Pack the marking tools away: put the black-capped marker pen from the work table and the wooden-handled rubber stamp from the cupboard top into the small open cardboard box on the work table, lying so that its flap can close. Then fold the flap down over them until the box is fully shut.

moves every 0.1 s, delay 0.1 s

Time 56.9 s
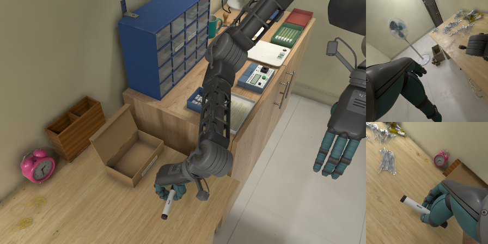C546 R486688358500600500403500526012t515532624i524560625m506560625r490541556e529625439 L570620345500600500551500586096t515512623i521394624m504394625r487393622e663580321

R475487539500492500500t501510497m500495498
R475489540500492500500t501509498e481485546
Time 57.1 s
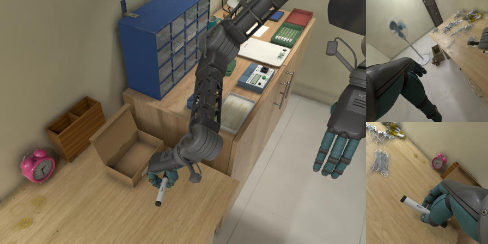C546 R481684366500600500402500520013t515532624i523559625m506560625r490543556e524624448 L570620345500600500551500586096t515512623i521394624m504394625r487393622e663580321

R475492541500491499500t501507498i500496499m500496498e482481545
R475493541500491499500t500506499m500497499e485479544
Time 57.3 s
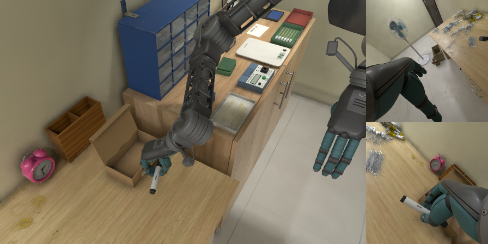C546 R474682377500600500401500512013t515532624i523559626m506560625r490543556e518619463 L570620345500600500551500586096t515512623i521394624m504394625r487393622e663580321

R477496542500492500500t500505499i500497499m500498499r500500501e488478543
R479499543500492500500t500504499i499498499r500499502e489475542
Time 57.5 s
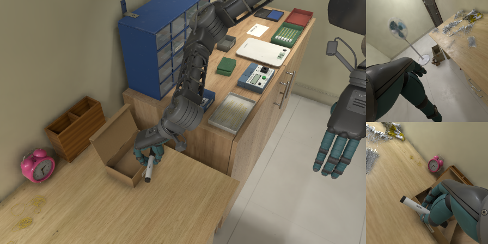C546 R469681386500600500400500506013t515531624i524559626m507560625r490543556e516614472 L570620345500600500551500586096t515512623i521394624m504394625r487393622e663580321

R481503544500492500500t500504499m499498499r500499502e491472540
R483506541500492500500t500503499i500499499m499499499r500499503
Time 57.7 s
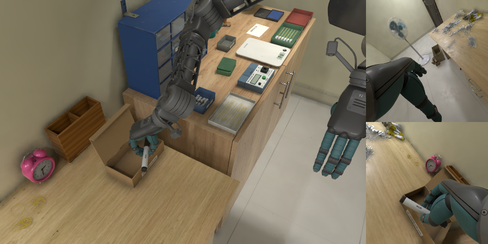C546 R466681393500600500400500501013t515531624i524559625m507560625r490543557e515611477 L571620345500600500551500586096t515512623i521394624m504394625r487393622e663580321

R490505526500495500500
Rt500505498i500498499m500498499
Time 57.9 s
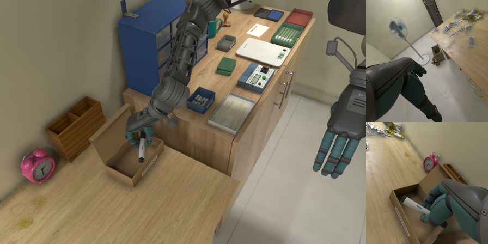C546 R463683402500600500400500496014t515531624i524560625m506560625r490542559e513605484 L570620345500600500551500586096t515512623i521394624m504394625r487393622e663580321

Rt501508498i499496499m500496499
Rt501511497i499495499m500495498r500500498
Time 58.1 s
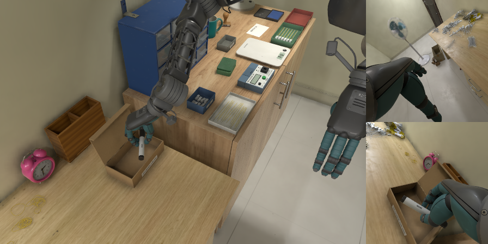C546 R463683402500600500400500495013t515531624i524560625m506560625r490542559e513603486 L571620345500600500551500586096t515512623i521394624m504394625r487393622e663580321

Rt501514496i499493498m500493497
Rt501513496r500501498
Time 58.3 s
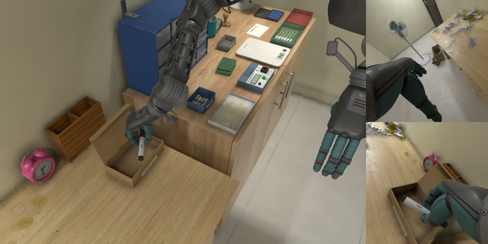C546 R463683402500600500400500495012t515532624i524560625m506560625r490542558e513604486 L571620345500600500551500586096t515512623i521394624m504394625r487393622e663580321

R499500501t501512497m500494498r500501498
Rt501511497i499494498
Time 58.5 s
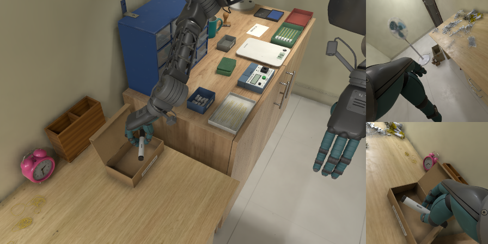C546 R462683402500600500400500495012t515532624i524559625m506560625r490543557e513604486 L570620345500600500551500586096t515512623i521394624m504394625r487393622e663580321

Rt501510497m500495498
Rt501509498i499495499
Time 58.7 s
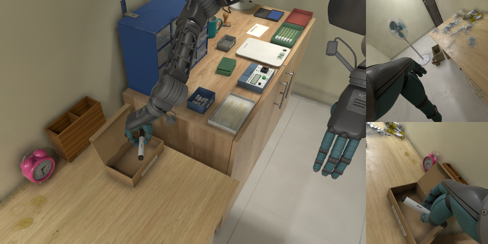C546 R462683402500600500400500495012t515532624i524559625m506560625r490543556e513603486 L570620345500600500551500586096t515512623i521394624m504394625r487393622e663580321

Rt501508498i499496499m499496498
Rt501507498
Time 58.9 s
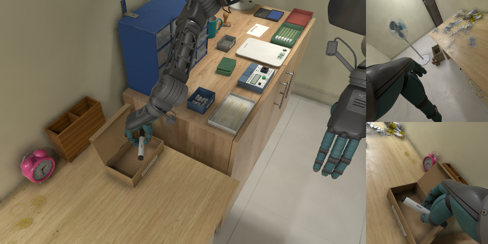C546 R462683402500600500400500495012t515532624i524559625m507560625r490543556e513603486 L570620345500600500551500586096t515512623i521394624m504394625r487393622e663580321

R497506501t500506498i499497499m500497499
R493517503t500505498m500498499r500500501
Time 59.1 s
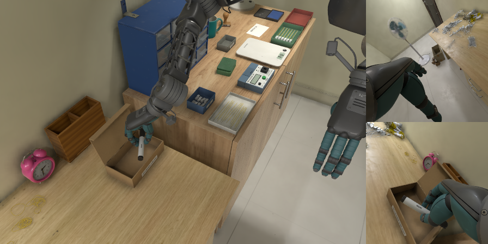C546 R462683402500600500400500495013t515532624i524559625m506560625r490543556e513603486 L570620345500600500551500586096t515512623i521394624m504394625r487393622e663580321

R493528503r500499502
R496535502t501507498i500497499
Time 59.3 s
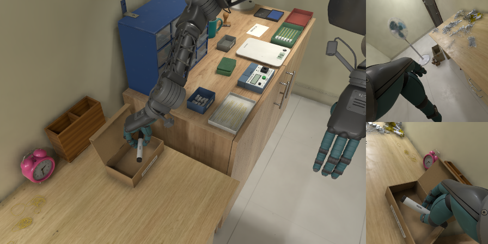C546 R460687403500600500400500496013t515531624i523559625m506560625r490543556e513605486 L570620345500600500551500586096t515512623i521394624m504394625r487393622e663580321

R500534500t501510498i500496499m500496499
R501528500t501512497i499494498m500495498r500501499
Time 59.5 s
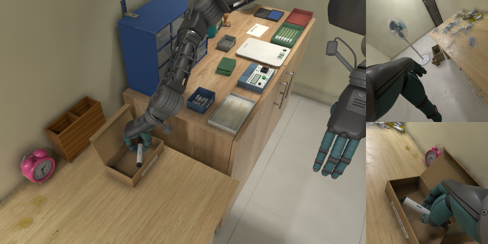C546 R460695403500600500400500495013t515531624i524559625m506560625r490542558e515609483 L570620345500600500551500586096t515512623i521394624m504394625r487393622e663580321

R500517500
R499507500t501510497m500494498r500501498
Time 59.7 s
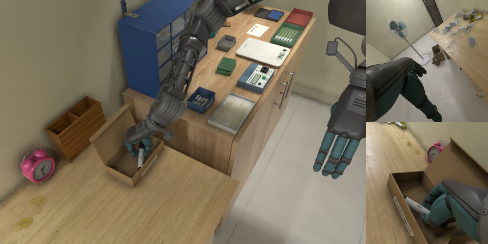C546 R460700403500600500400500495012t515532624i524559625m506560625r490543557e517613481 L571620345500600500551500586096t515512623i521394624m504394625r487393622e663580321

Rt501509498i499495498m500495498
Rt501508498
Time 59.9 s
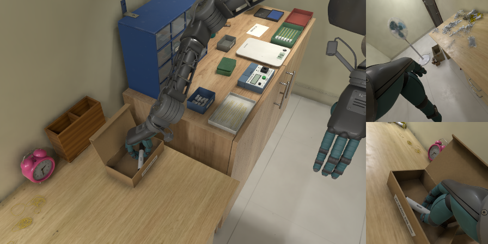C546 R460701403500600500400500496012t515532624i524559625m506560625r490543556e518614481 L570620345500600500551500586096t515512623i521394624m504394625r487393622e663580321

Rt501507498i500496499m500496498
hold
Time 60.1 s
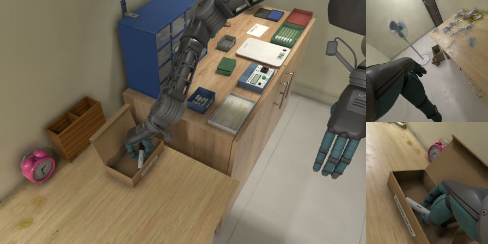C546 R460701403500600500400500495012t515532624i523559625m506560625r490543556e518614481 L570620345500600500551500586096t515512623i521394624m504394625r487393622e663580321

Rt500505499i500497499m500498499
Rt500502500i499499500m500499500
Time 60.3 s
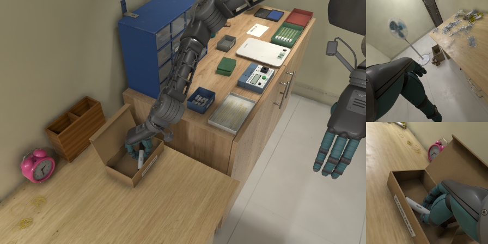C546 R460701403500600500400500495013t516531624i524559625m507560625r490543556e518614481 L570620345500600500551500586096t515512623i521394624m504394625r487393622e663580321

Rt500499500i499501500m500501500
Rt500497500i500503500m500503500
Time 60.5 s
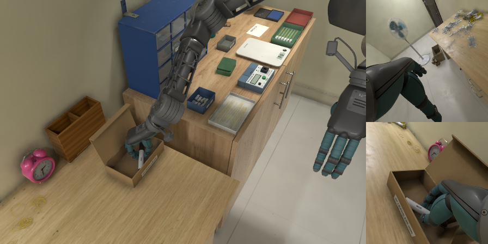C546 R460701403500600500400500495014t515531625i524560626m507560625r490543556e518614481 L570620345500600500551500586096t515512623i521394624m504394625r487393622e663580321

Rt500496500i500505500m500505500
hold
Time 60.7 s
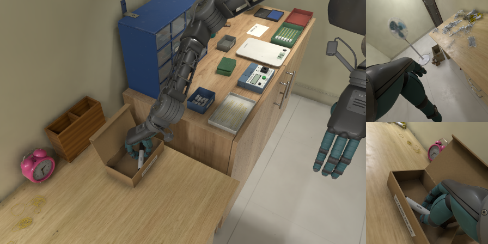C546 R460701403500600500400500496019t515528624i524562625m507563625r490543556e518614481 L570620345500600500551500586096t515512623i521394624m504394625r487393622e663580321

Rt500499500i500504500m500504500r500498504
Rr500499505
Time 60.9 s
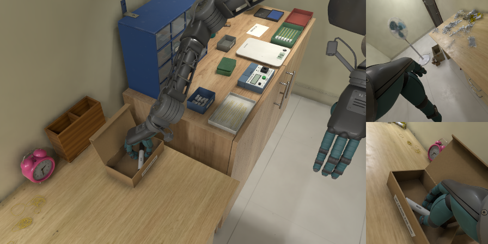C546 R460701403500600500400500495023t515527624i524565626m507565625r490543556e518614481 L570620345500600500551500586096t515512623i521394624m504394625r487393622e663580321

Rr500499505
Rr500499505
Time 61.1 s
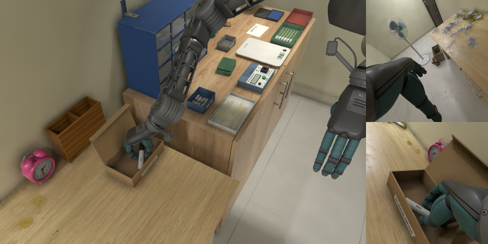C546 R460701403500600500400500495024t515527624i524566625m507567625r490542560e518614481 L570620345500600500551500586096t515512623i521394624m504394625r487393622e663580321

R500497500r500499505
R502481500r500499504
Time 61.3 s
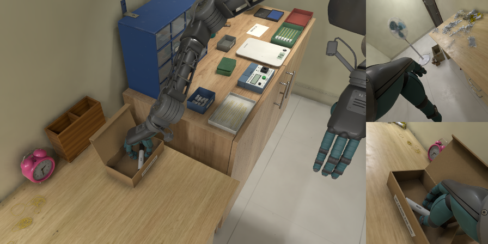C546 R460701403500600500400500495024t515527624i524566625m507567625r490541564e517613481 L571620345500600500551500586096t515512623i521394624m504394625r487393622e663580321

R504463500t500495500i500505500m500505500
R508454502501499500500e487471517
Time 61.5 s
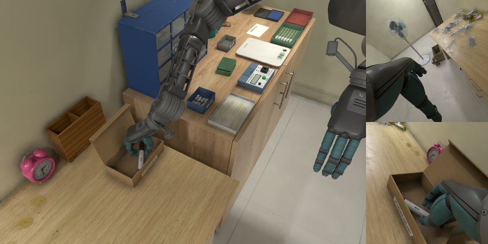C546 R460696403500600500400500495025t515527624i524567625m507567625r490540565e517612482 L571620345500600500551500586096t515512623i521394624m504394625r487393622e663580321

R514457507503497501500t500495500i500505500m500505500e487466519
R525468518506492503500t500496500i500504500m500504500
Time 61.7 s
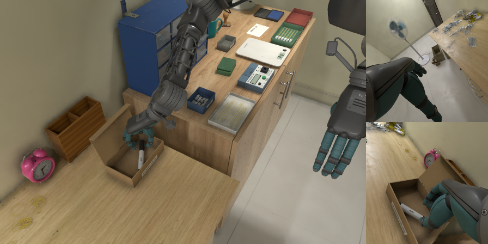C546 R462686404499600501400499494033t515523624i524571625m507571625r490540566e514606486 L570620345500600500551500586096t515512623i521394624m504394625r487393622e663580321

R535480530508488503500
R539486536510486504500
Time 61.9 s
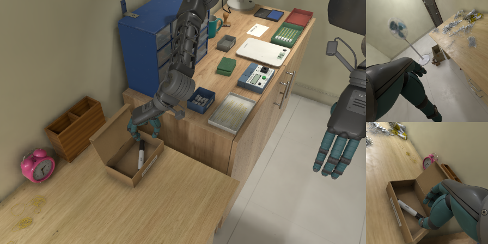C546 R468680409496600505401497487037t515521624i524573625m507574625r490540566e512598491 L570620345500600500551500586096t515512623i521394624m504394625r487393622e663580321

R539487536510486504500t500499500
R540488535510486504500
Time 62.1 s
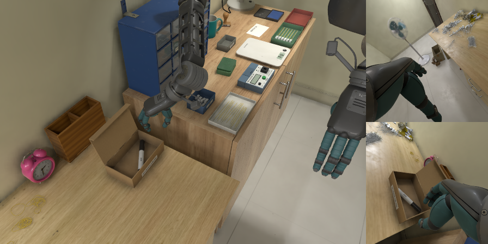C546 R476677417492599512403495477039t515520624i524574625m507574625r490540566e510587496 L570620345500600500551500586096t515512623i521394624m504394625r487393622e663580321

R540489535510486504500
R540489536510486504500
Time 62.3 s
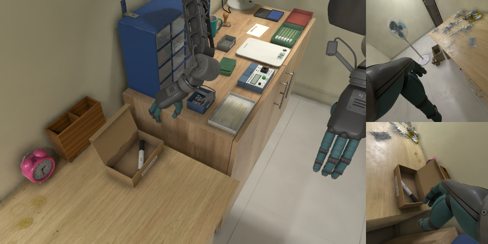C546 R487674427486597519407493464039t515520624i524574625m507574625r490540566e507570496 L570620345500600500551500586096t515512623i521394624m504394625r487393622e663580321

R537489534509487503500
R523493521506493502500
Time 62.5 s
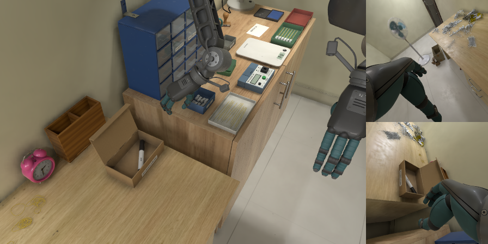C546 R493672432482596523410493456039t515520624i524574625m507574625r490540566e506565495 L571620345500600500551500586096t515512623i521394624m504394625r487393622e663580321

R508498507
hold
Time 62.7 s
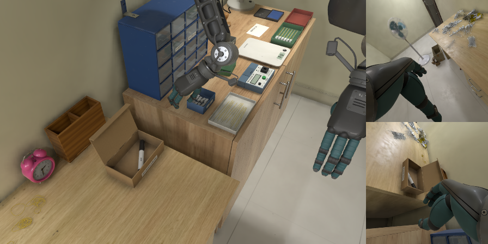C546 R497671436479594525412494453040t515520624i524574625m507574625r490540566e506559494 L571620345500600500551500586096t515512623i521394624m504394625r487393622e663580321

R500500500
hold
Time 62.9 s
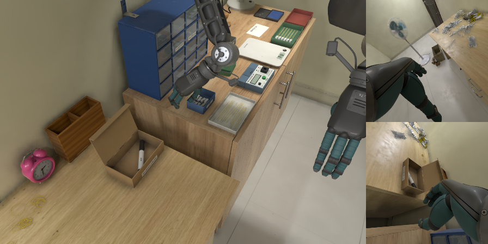C546 R497671436480594526412494453040t515520624i524574625m507574625r490540566e506559494 L570620345500600500551500586096t515512623i521394624m504394625r487393622e663580321

B500500494
R499500500500499500500 B500502484
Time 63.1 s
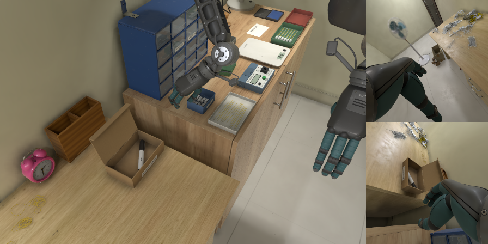C546 R497671436480594526412494453040t515520624i524574625m507574625r490540566e506559494 L570620345500600500551500586096t515512623i521394624m504394625r487393622e663580321

B500504472
B500506461
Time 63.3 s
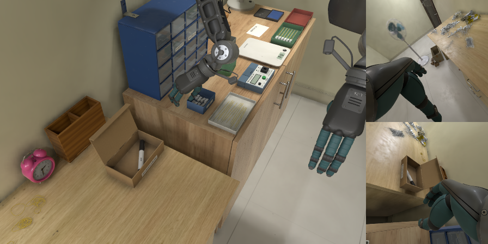C546 R497670440480594526411494455040t515520624i524574625m507574625r490540566e507559496 L568620347500600500553500585096t515512623i521394624m504394625r487393622e661580320

B500507451
B499509442
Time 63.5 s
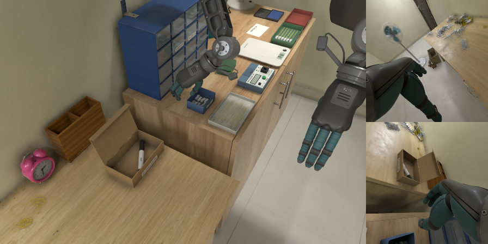C546 R499671448482594527408494461040t515520624i524574625m507574625r490540566e512559503 L564620351500600500559500581096t515512623i521394624m504394625r487393622e655580319

R500500500 B499510434
B499511428
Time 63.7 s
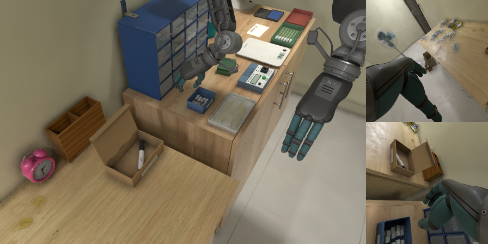C546 R502670460484594529405494469040t515520624i524574625m507574625r490540566e519559512 L558620357500600500566500575096t515512623i521394624m504394625r487393622e647580317

B498511424
B497512421
